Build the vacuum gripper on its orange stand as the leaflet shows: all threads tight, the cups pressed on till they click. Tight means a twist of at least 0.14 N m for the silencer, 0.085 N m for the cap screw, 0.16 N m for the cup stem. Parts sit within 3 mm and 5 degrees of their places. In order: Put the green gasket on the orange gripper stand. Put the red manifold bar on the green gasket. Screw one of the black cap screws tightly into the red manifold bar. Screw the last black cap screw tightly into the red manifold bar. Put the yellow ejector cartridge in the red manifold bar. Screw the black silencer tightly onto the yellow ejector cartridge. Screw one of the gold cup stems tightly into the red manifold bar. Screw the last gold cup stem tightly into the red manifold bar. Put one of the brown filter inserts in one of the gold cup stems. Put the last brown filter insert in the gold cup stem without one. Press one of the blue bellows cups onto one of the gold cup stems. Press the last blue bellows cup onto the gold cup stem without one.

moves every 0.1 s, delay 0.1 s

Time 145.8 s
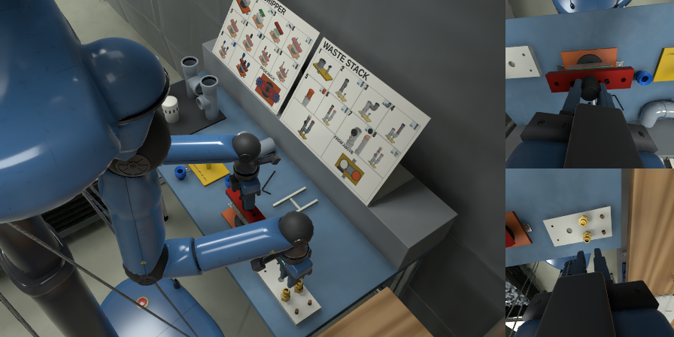C549 R524765383500600500556500417018e446714368 L497771446500600500476500597031e417708447

hold
hold
L500500499500501500515
L500500499500501500508
hold
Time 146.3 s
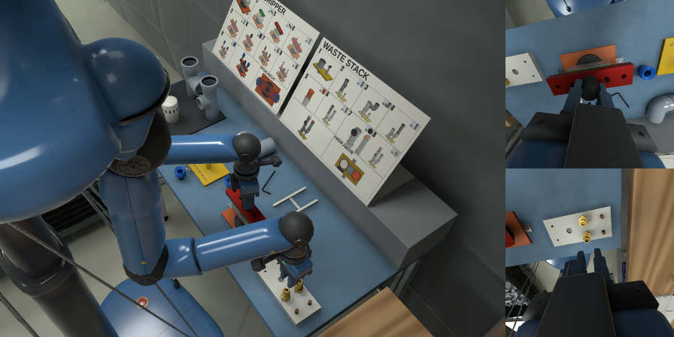C549 R524765383500600500556500417018e446714368 L497771446500600500478500597030e417708447

hold
L500499500
hold
hold
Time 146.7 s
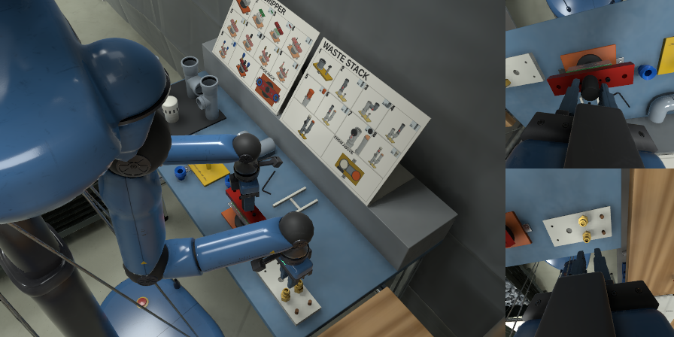C549 R524765382500600500556500417018e446714368 L497771446500600500478500598039e417708447

hold
hold
R498506503500499500517 L500491500
R497514506 L499482500500499500500
R497525505500499500500 L497477502500493500500
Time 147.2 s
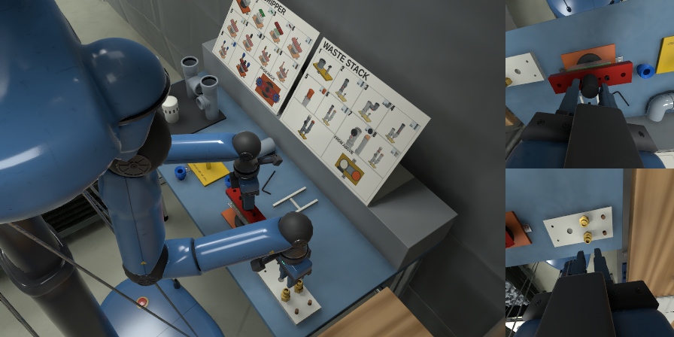C549 R523767383500600500556500417020e445714368 L497768446500600500478500598039e417708447

R499532502 L493476506500484500500
R500527500 L483484514500468501500
R500517500 L473495522500454501500
R500508500 L465500528500446500500
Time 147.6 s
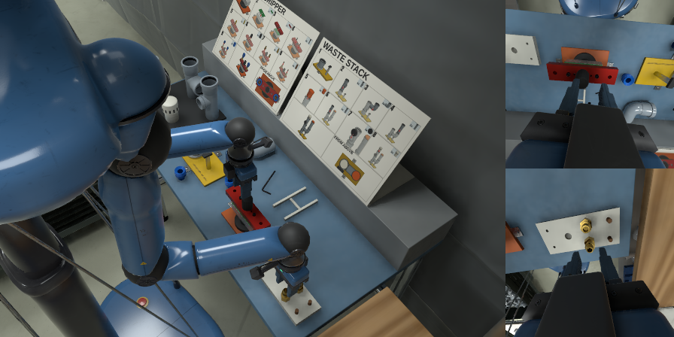C549 R523779384500600500557500418035e445714368 L490760452500600500437500578039e410710449

R499502500 L459500532500444500500
L457500533500444500500
L458500533500444500500
L459501533500443501500
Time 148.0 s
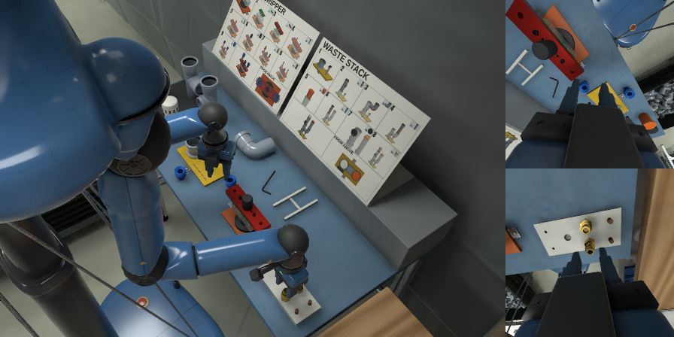C549 R523780384500600500557500418035e445714368 L474760464501600500401501514039e398713451

L459501533500443501500
L459500533500444501500
L459500533501444501500
L461500532501444501500
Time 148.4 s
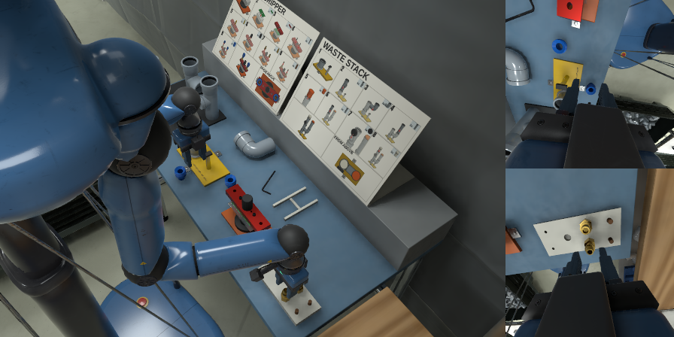C549 R523780384500600500557500418035e445714368 L455760479501600499425500434039e384715449

L465501528500446501500
L475503520500456501500
L485505513501468501500
L493503506501483500500
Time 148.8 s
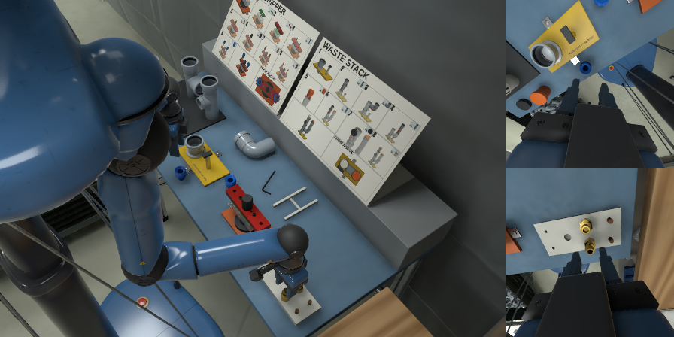C549 R523780384500600500557500418035e445714368 L442761489500600499489499401039e377715445

L498501502
hold
hold
hold
R500504500500501500500
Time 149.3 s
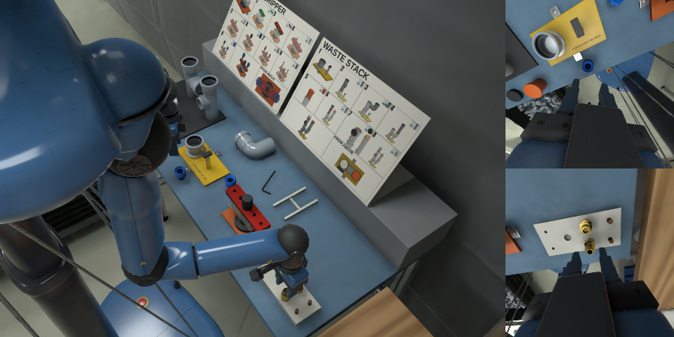C549 R523780384500600500557500418035e445714368 L441761490500600500498500400039e376715444

R500508500
R500514500500501500500
R500518500
R500520500
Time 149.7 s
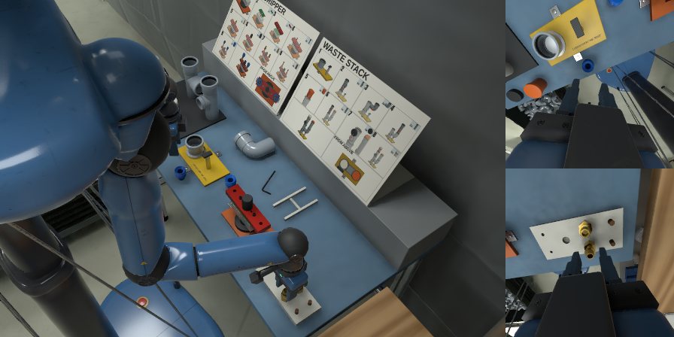C549 R523785384500600500556500417035e445714368 L441761490500600500498500400039e376715444

R500519500
R500515500
R500509500
R500504500
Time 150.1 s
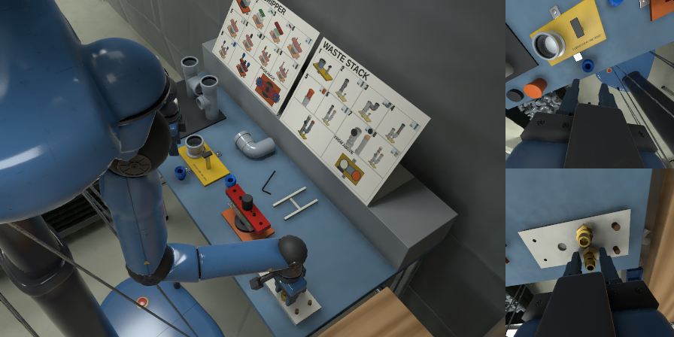C549 R523792384500600500556500417035e447714368 L441761490500600500498500400039e376715444

hold
hold
R500500499500500500464
hold
R500500500
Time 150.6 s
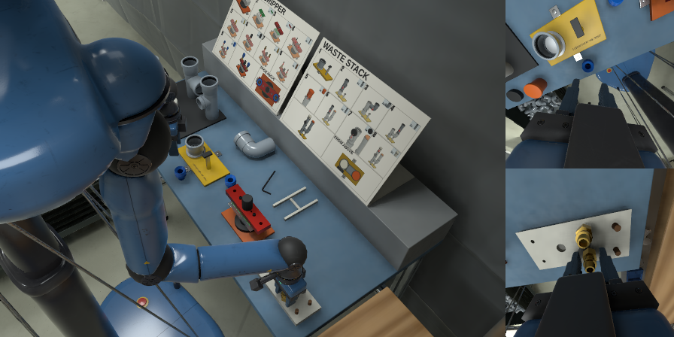C549 R523793384500600500556500417035e447714368 L441761490500600500498500400039e376715444

hold
hold
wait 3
R500494500
R500488501500499500500
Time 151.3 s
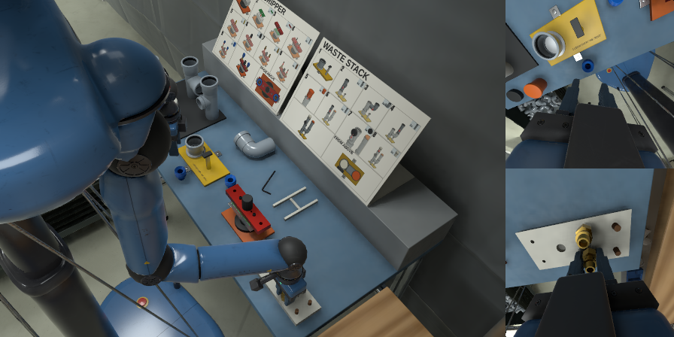C549 R523793384500600500556500417026e447714368 L441761490500600500498500400039e376715444

R498478503500494500500
R496469507500486500500
R494464513500474500500
R491463520500464500500
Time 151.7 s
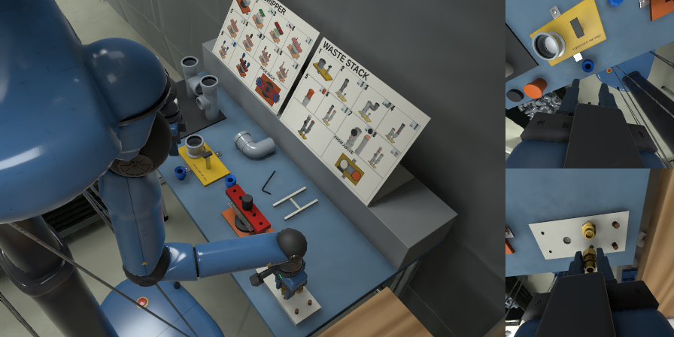C549 R522784386500600500564500423026e445714368 L441761490500600500498500400039e376715444

R487462528500459500500
R485463533500457500500
R484466535500457501500
R484471536500457501500
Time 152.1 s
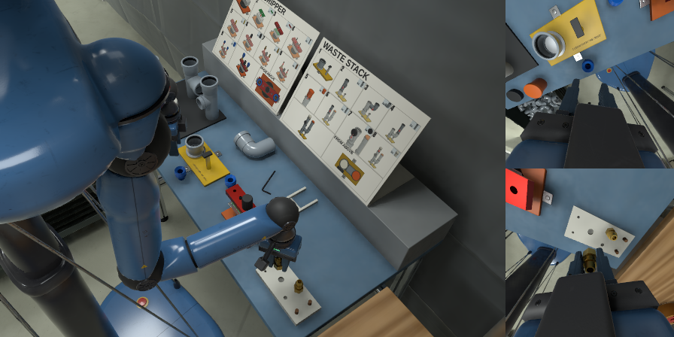C549 R516765399501600500598499481026e444714364 L441761490500600500498500400039e376715444

R484481536500456501500
R484490536501456501500
R484496536501457501500
R483499536500457500500
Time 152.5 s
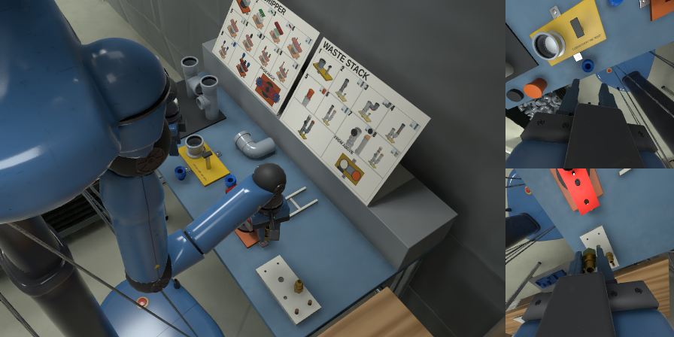C549 R510758413500600500593500538026e448714364 L441761490500600500498500400039e376715444

R483500537500456500500
R484500537501456501500
R484500537501457501500
R484501536501457500500
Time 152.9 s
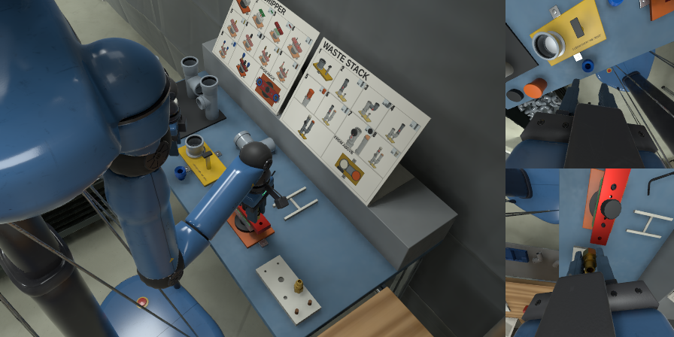C549 R501758430500600500542500591026e455715369 L441761490500600500498500400039e376715444

R484500536500457500500
R484500537500457501500
R484501536501457501500
R484503535501457500500
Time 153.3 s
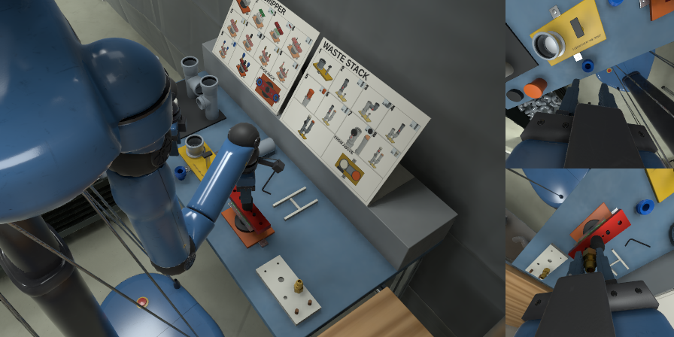C549 R495758444500600499486501599026e459715375 L441761490500600500498500400039e376715444

R486509531500457500500
R488516526500459501500
R491522518501467501500
R495523511501477500500
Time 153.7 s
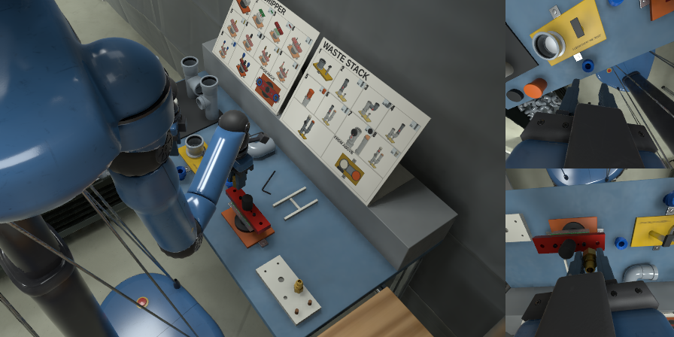C549 R488762458500600499429501570026e461714384 L441761490500600500498500400039e376715444

R498518505501488500500
R499511502
R500505500
R500501499500500500500
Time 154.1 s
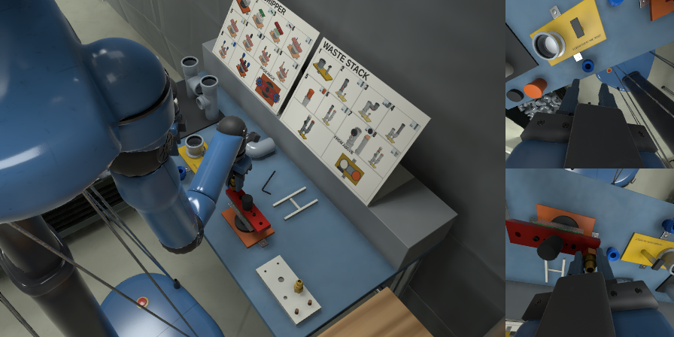C549 R487771461500600500415500553026e461713386 L441761490500600500498500400039e376715444

hold
hold
hold
R500502500
R500505500
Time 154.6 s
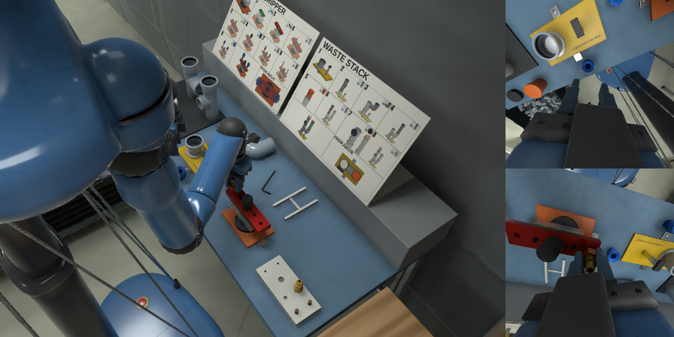C549 R487771461500600500415500553026e461714385 L441761490500600500498500400039e376715444

R500506500
R500505500
R500503500
hold
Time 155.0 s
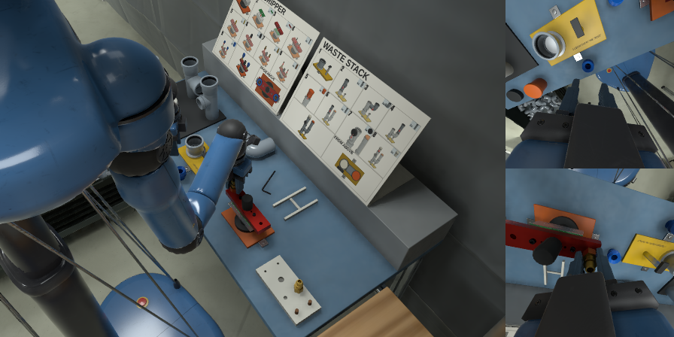C549 R487773461500600500415500553026e461713386 L441761490500600500498500400039e376715444

hold
hold
R500502500500525500500
R500502500500550500500
R500502500500558500500
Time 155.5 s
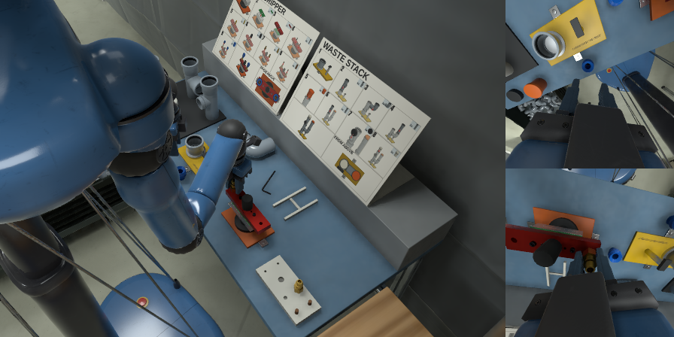C549 R487773461500600500424500565026e461713386 L441761490500600500498500400039e376715444

R500502500500559500500
R500502500500560500500
R500502500500560500500
R500502500500559500500
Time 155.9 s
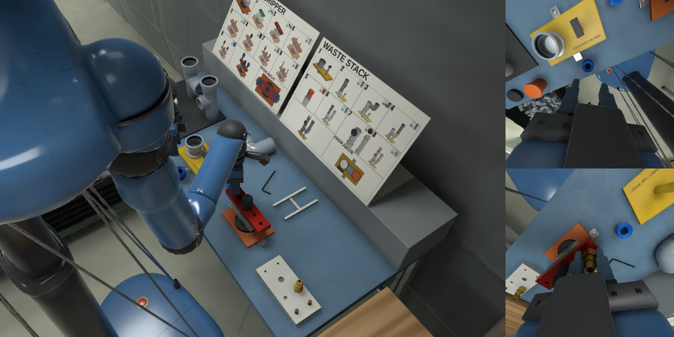C549 R487773461500600500502500600026e461714385 L441761490500600500498500400039e376715444

R500502500500559500500
R500502500500560500500
R500501501500560500500
R500501501500559500500
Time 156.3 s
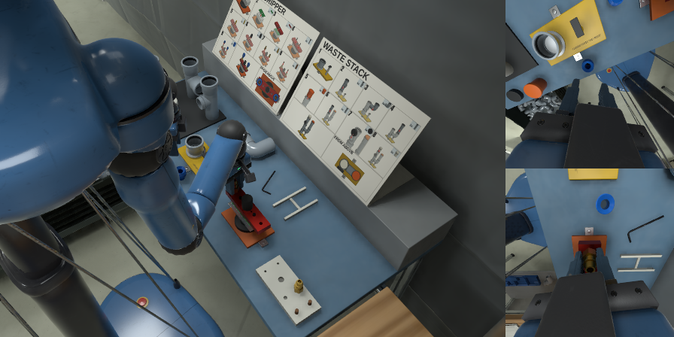C549 R487773461500600501586500551026e461714385 L441761490500600500498500400039e376715444

R500501501500559500500
R500501501500560500500
R500501501500560500500
R500501501500560500500
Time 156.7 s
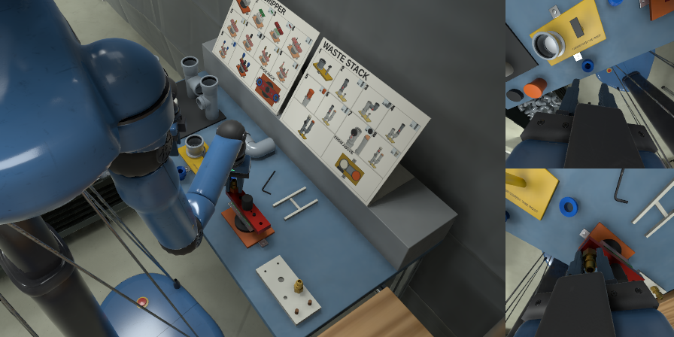C549 R487773461500600500597500476026e461714385 L441761490500600500498500400039e376715444

R500501501500559500500
R501501501500559500500
R501501501500560500500
R501501501500560500500
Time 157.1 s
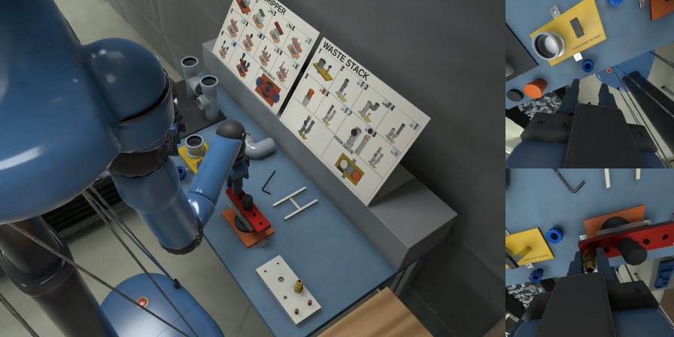C549 R487773461500600500532500405026e461714385 L441761490500600500498500400039e376715444

R501501500500559500500
R501501500500560500500
R501501500500560500500
R501500500500559500500
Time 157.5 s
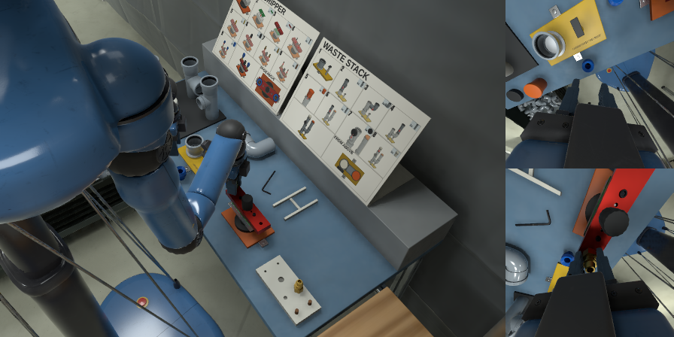C549 R487773461500600500455500411026e461714386 L441761490500600500498500400039e376715444

R501500500500559500500
R501500500500559500500
R500500500500555500500
R500500500500535500500
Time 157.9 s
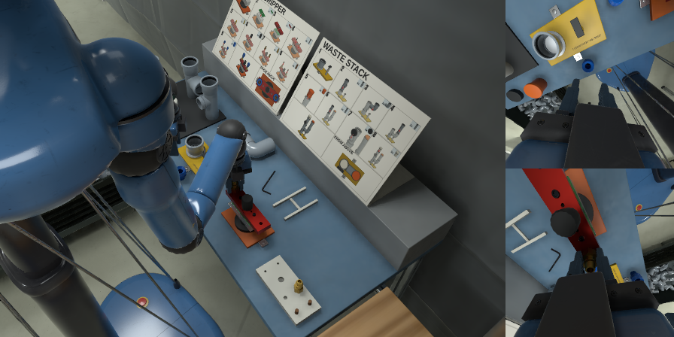C549 R487773461500600500402500479026e461713386 L441761490500600500498500400039e376715444

hold
hold
hold
R500500500500500500515
R500500500500500500508
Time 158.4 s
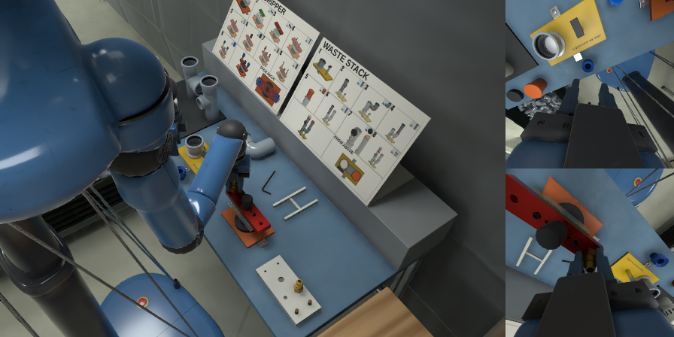C549 R487773461500600500401500510026e461713386 L441761490500600500498500400039e376715444

hold
hold
R500500500500487500500
R500500499500463500500
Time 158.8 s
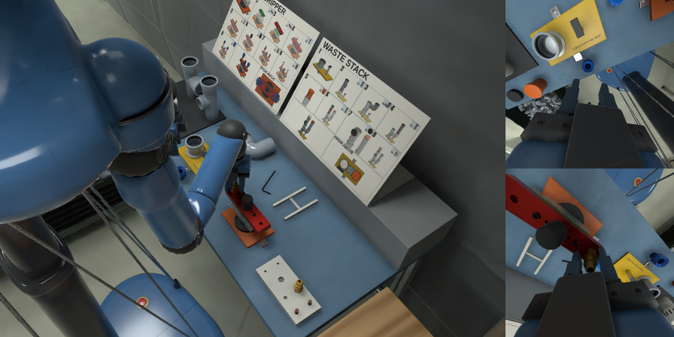C549 R487773461500600500400500508034e461713386 L441761490500600500498500400039e376715444

R500500499500447500500
R500500500500442500500
R500500500500441500500
R500499500500441500500
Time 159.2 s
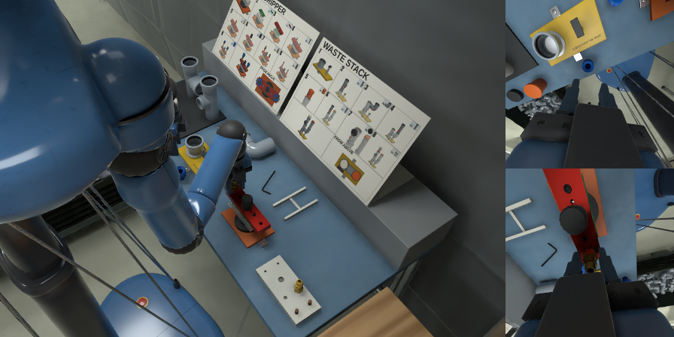C549 R487774461500600500418500443034e461713386 L441761490500600500498500400039e376715444

R500499500500441500500
R500500500500441500500
R500500500500441500500
R500500500500442500500
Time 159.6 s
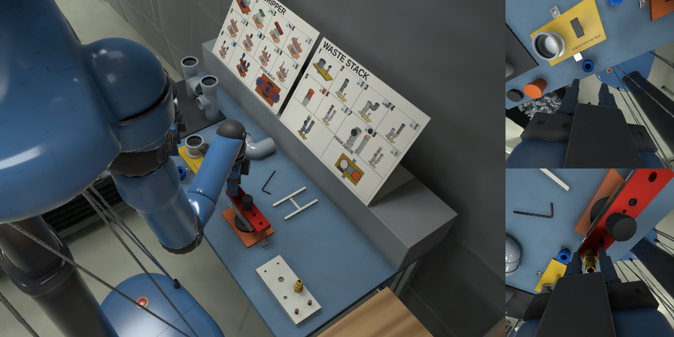C549 R487773461500600500493500400034e461714385 L441761490500600500498500400039e376715444

R500500500500442500500
R500500500500441500500
R500499500500441500500
R500499500499441500500
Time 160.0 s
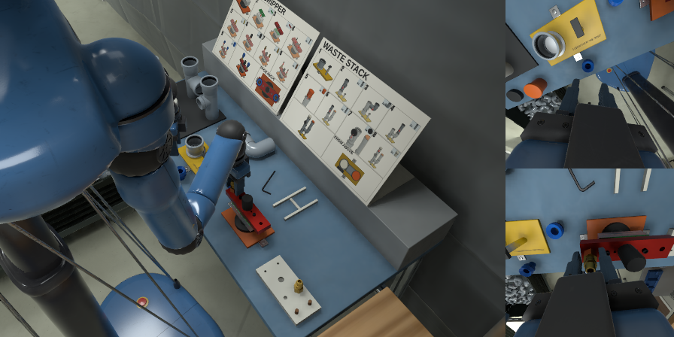C549 R487774461500600500574500432034e461714385 L441761490500600500498500400039e376715444

R500500500499441500500
R500500500500441500500
R500500500500441500500
R500500499500442500500
